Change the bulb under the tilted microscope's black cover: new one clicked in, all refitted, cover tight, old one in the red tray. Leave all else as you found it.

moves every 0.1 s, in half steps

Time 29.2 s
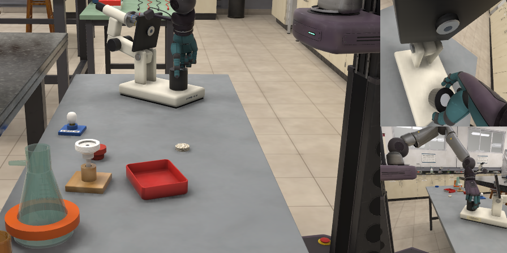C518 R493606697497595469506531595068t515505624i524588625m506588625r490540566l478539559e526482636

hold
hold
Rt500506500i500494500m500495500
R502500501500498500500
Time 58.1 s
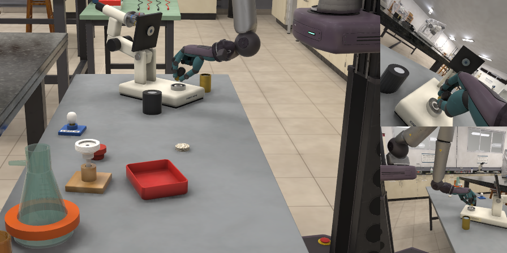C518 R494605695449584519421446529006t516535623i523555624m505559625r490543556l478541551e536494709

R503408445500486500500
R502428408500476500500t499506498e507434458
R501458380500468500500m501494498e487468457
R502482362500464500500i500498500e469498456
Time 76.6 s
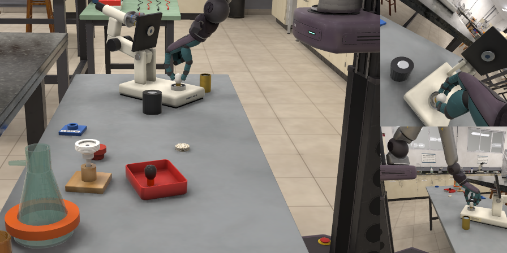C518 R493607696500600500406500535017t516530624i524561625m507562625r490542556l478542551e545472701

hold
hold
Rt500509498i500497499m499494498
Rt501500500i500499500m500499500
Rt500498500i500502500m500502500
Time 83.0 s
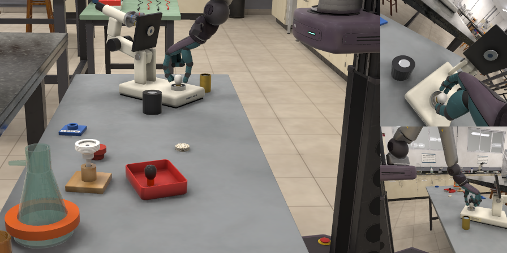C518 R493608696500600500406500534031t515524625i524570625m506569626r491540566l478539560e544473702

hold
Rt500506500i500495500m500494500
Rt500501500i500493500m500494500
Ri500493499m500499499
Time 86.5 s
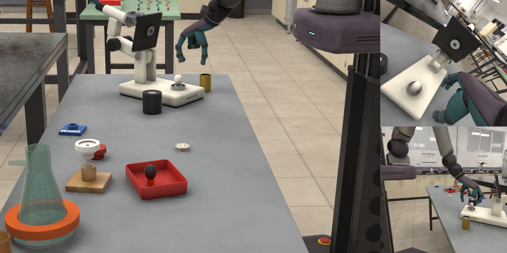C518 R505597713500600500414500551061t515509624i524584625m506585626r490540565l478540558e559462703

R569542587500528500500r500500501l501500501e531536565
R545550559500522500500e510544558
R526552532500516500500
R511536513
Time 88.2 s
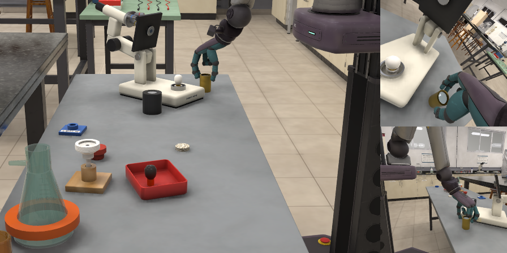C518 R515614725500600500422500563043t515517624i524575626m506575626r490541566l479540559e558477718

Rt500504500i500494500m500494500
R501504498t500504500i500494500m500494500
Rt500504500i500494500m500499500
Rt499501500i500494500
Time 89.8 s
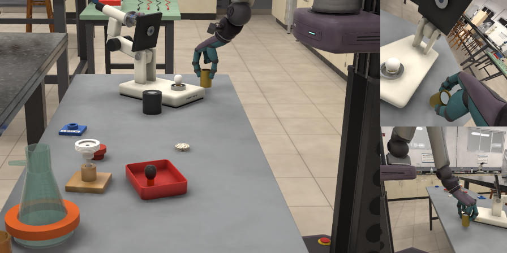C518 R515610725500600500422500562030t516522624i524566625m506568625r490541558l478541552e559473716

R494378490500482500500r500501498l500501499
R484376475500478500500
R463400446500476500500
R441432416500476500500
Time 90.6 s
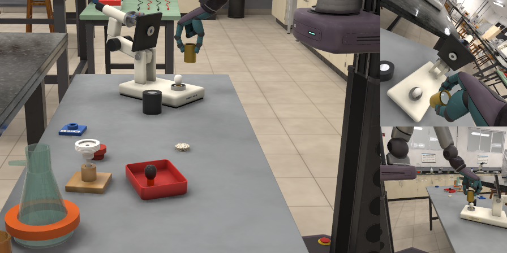C518 R500587705500600500410500543030t516522624i524566625m506568625r490542556l478542551e561455693

R449528427500482500500
R471538457500486500500
R489534483
hold
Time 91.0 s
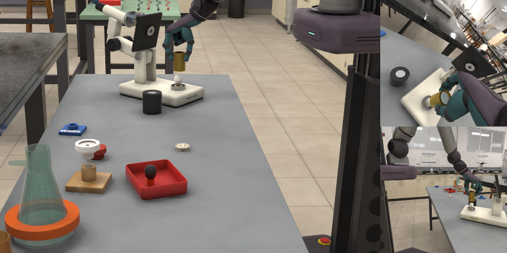C518 R493592696500600500406500535030t516522624i524566625m506568625r490542556l478542551e553459692

hold
hold
hold
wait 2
R503510499
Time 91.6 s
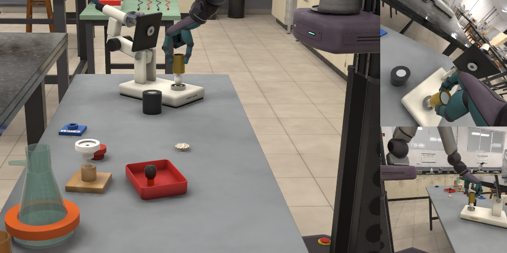C518 R493593696500600500406500534030t516522624i524566625m506568625r490542556l478542551e552460693

R500522500
R500532500
R500536500
R502536501
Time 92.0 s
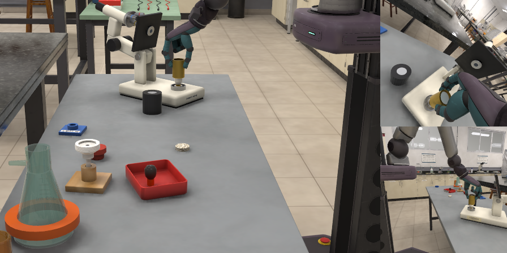C518 R493597696500600500406500534030t516522624i524566625m506568625r490542556l478542551e549463695

R503534499
R503528499
R503524499
R501518498t500521495r500501500
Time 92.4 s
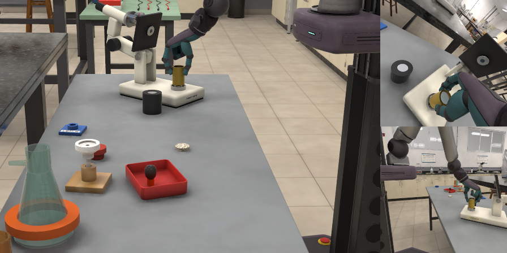C518 R493603696500600500406500534030t516522624i524566625m506568625r490542556l478542551e546468698

R503516499
R503514499
R502514501
hold
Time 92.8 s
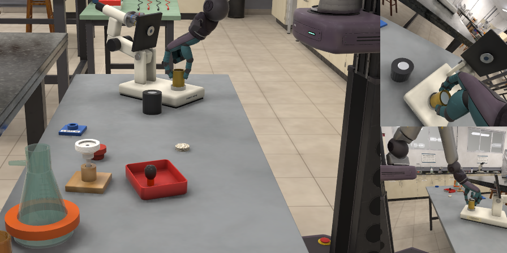C518 R493606696500600500406500534030t515522624i524566625m506568625r490543556l478542551e545470699

hold
hold
hold
R501500498t500511498i500495499m500494498
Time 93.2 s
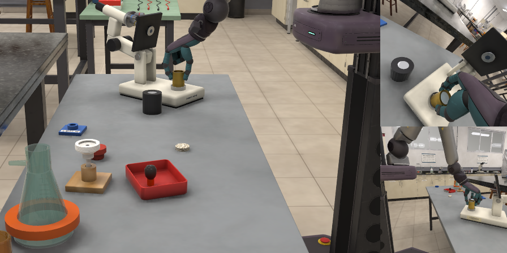C518 R493606696500600500406500534030t515522624i524566625m506568625r490543556l478542551e545471699

Rt500499500i500499500m500499500
Rt500498500i500502500m500502500
R503496499t500496500i500504500m500504500
R503474499t500491500i500513500m500512500r500499502l500499501
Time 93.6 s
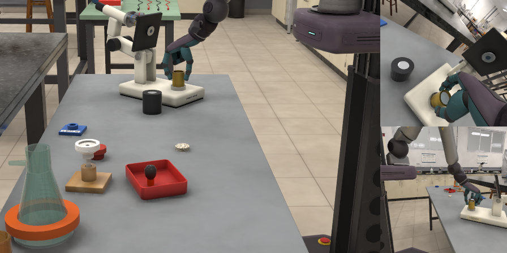C518 R493606696500600500406500534037t514518624i524569625m506571626r490543556l478542551e544471699

R503450499500498500500t501480499i500524500m500522499r500499504l500499504
R500432496502484496500t501480500i500524500m500523500l500499503
R495430488503466490500t500487500r500499506l501499505
R483444468504444484500m500506500
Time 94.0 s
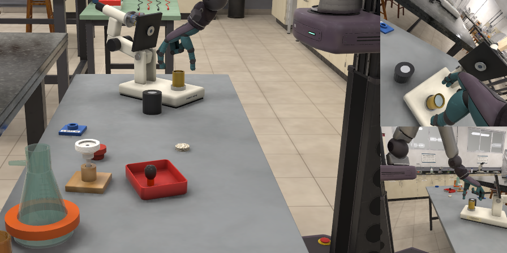C518 R492597695503600501403502525083t515498624i524595625m506596626r490541562l478540556e549464695

R470464447506430481500r500499505l501499504
R459484428507420479500r500500502
R454496418508418477500r500500502
R450502412508416477500l500500501
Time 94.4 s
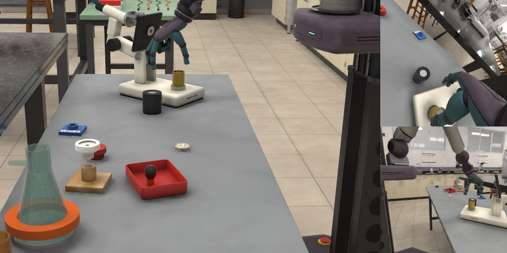C518 R486594685513599508402514483084t514497625i524595625m506596626r490541566l479539559e550462692

R449504409506416476500
R449506409505416478500
R450510412505416478500e442546485
R460520426507420479500e440556488
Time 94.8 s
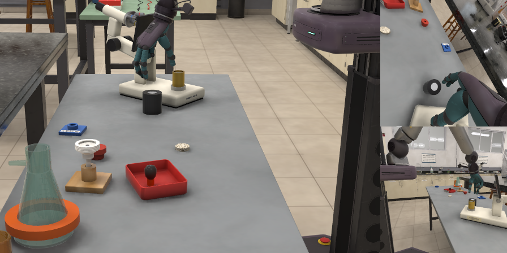C518 R478596671519596519422527443084t514497625i524595625m506596626r490541566l479539560e542467690

R471532441506426481500e441562491
R483542464506444485500
R492542482503462490500
R499530493
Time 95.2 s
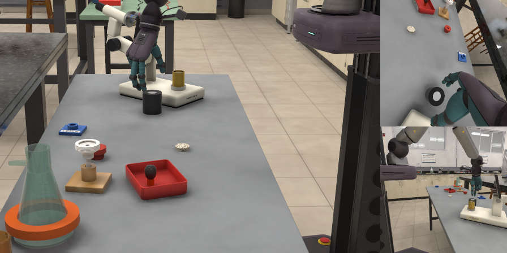C518 R475601665520594528444534425084t514497625i524595625m506596626r490541566l479539560e534476689

R501516498499490497500
hold
hold
hold
R503500499
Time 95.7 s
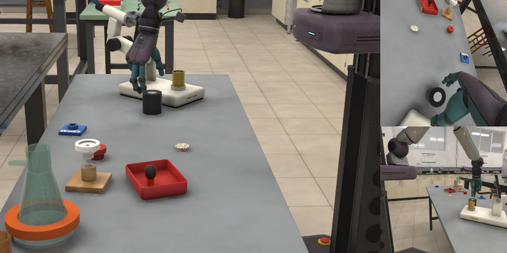C518 R475603665520594528448535422084t514497625i524595625m506596626r490541566l479539560e532479690

hold
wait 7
R503516499t501504500i500495500m500495500
R503534499
R504548500t500504500i500495500m500495500
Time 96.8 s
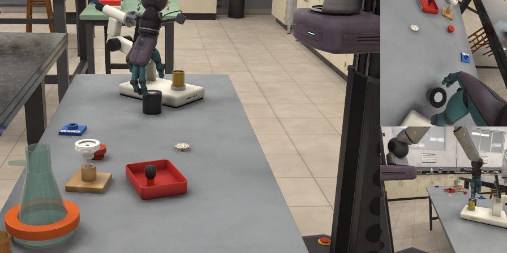C518 R475605665520594528448535422077t515500625i524591625m506592625r490541566l479539560e531480690

R503554499t500504500i500495500m500495500
R503554499t500504500i500495500m500495500
R503550499t500504500i500495500m500495500
R502536501t500504500i500495500m500495500
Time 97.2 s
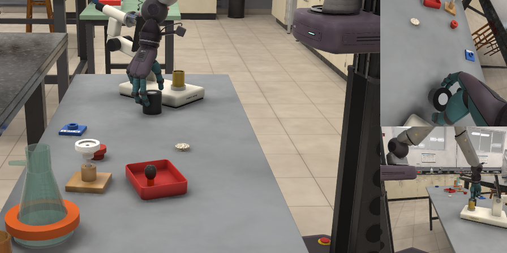C518 R475614665520594528448535422066t515505625i524586625m506586626r490541566l479539560e528486690

Rt500504500i500495500m500495500
R502508501t500504500i500495500m500495500
Rt500504500i500495500m500495500
Rt500499500i500495500m500498500
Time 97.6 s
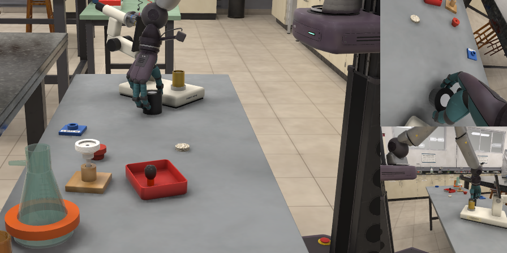C518 R475616665520594528448535422058t515508625i524580625m506581626r490541566l479539560e527488690

Rt500503500i500499500
Rt500512500i499497500m500496499r500500498l500500498
Rt501519498i499494499m500493498r500500497l501500497
Rt501519498i499493499m500492498
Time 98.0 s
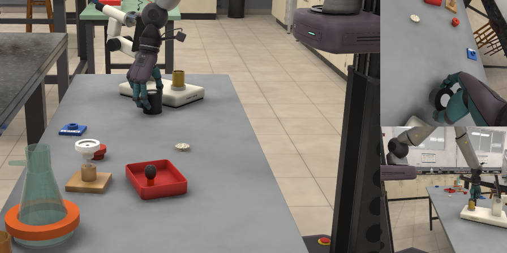C518 R475616665520594528448534422055t515510624i524579625m506580625r490541564l479539558e527488691

Rt501518498i499490499m500490498r500500497l501501497
Rm500489498r500500497
Rl500500498
R503496499r500500497l500500498
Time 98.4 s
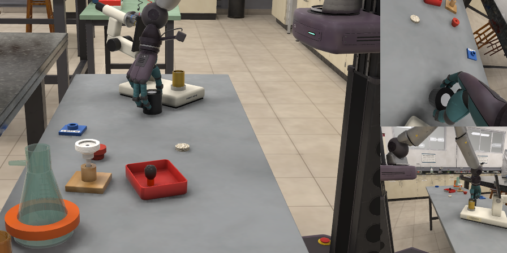C518 R475616665520594528448534422053t515511624i524578625m506580625r490541561l479540555e527488691

R503476499
R503450499502498501500m500490498r500500497l500501498
R503420499500482500500
R503400499500464500500
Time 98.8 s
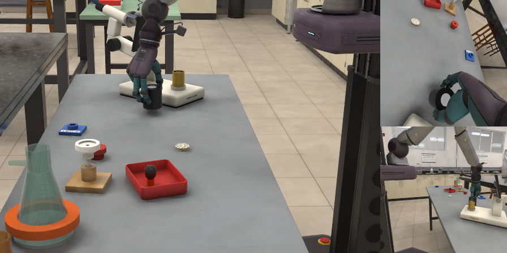C518 R475611665519594529449535421053t515511624i524579626m506580626r491540558l479541553e529484690

R504384500497444501500r499501499l500501499
R509376505497430501500
R521388525497422501500
R536410551498418499500r500501499l500501499
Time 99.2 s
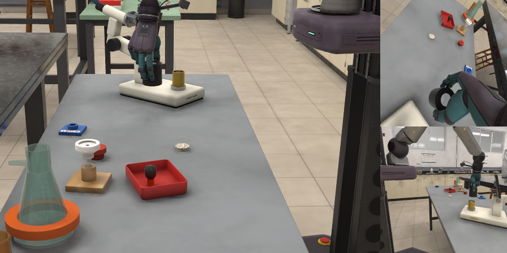C518 R476593666508594532478533408053t515511624i524579626m506580626r490541557l478541552e537476695

R552440580498416499500
R566462602496416498500
R574476615496416498500
R576484616496416498500
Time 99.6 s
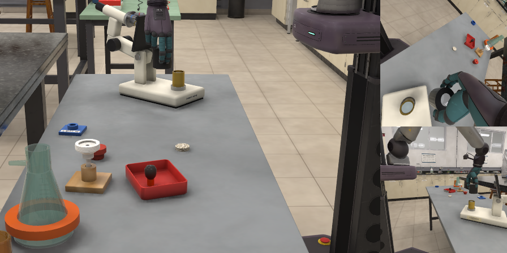C518 R483585678495595532515533407053t515511624i524579626m506580626r490542556l478542551e546474705

R568500605498418499500
R558516586498424499500
R539534558498438499500
R524542531498456499500
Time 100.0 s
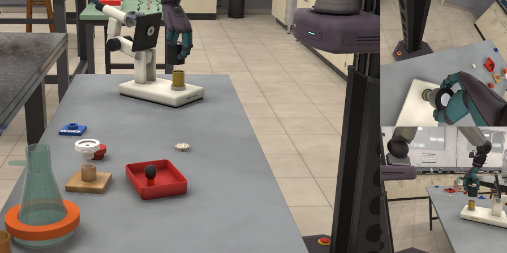C518 R493586694482595525556531423053t515511624i524579626m506580626r490542556l478542551e553476713

R511532513500474500500
hold
hold
hold
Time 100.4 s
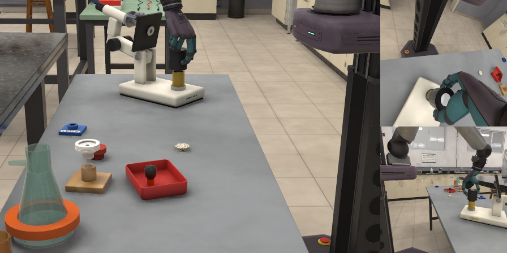C518 R494590696479595523565531430053t515511624i524579626m506580626r490542556l478542551e552478714

R503500499
hold
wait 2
R503514499
R503528499498500499500
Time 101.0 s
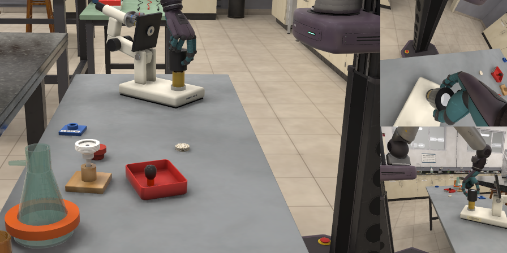C518 R494591696479595523565531430053t515511624i524579626m506580626r490542556l478542551e551478714

R503542499
R503546499
R503548499
R503546499
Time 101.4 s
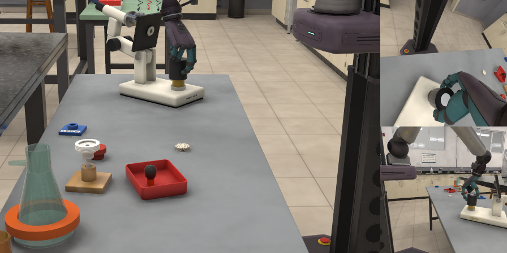C518 R494599696480595522565530430053t515511624i524579626m506580626r490542556l478542551e549483715

R503540499
R503532499
R501526498
R503522499t499517499r500501499
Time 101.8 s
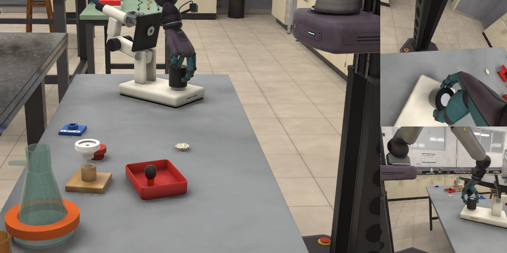C518 R494605696480595522565530430053t515511624i524579626m506580626r490542556l478542551e547487716

hold
hold
hold
R499502497500524500500t500518498i499490499
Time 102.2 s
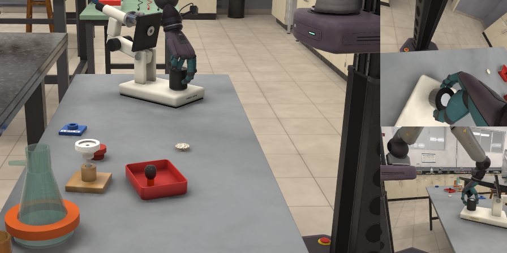C518 R494606696480595522565530430053t515511625i524578626m506580625r490543556l478542551e546488716

R498500495500554500500
R495500493500594500500
R492500493502626501500
R492500493502648501500
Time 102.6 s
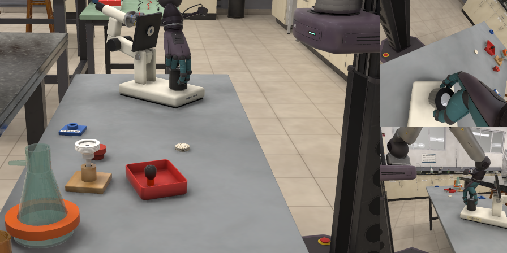C518 R494606696493595529524530408053t515511624i525578626m506580625r490543556l478542551e547486716

R491500495500658500500
R489500499500664500500
R490500501500664500500t501519498i498490498m500490498
R491500504502664501500
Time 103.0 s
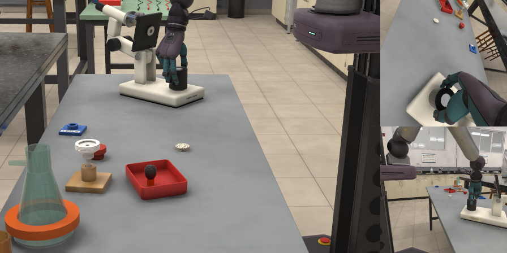C518 R493606695518595524446531422053t514511624i524577625m506579625r490543556l478542551e549479712

R492500507502664501500
R493500508502664501500
R497500510502664501500
R501500512503664499500
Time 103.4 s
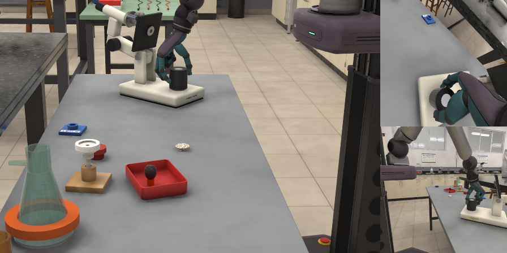C518 R493606695531595501405531493053t514511624i524577625m506579625r490543556l478542551e544471698

R502500513503664499500t503520498i499491499
R507500513503662499500
R509502512503660499500
R511500508503658499500
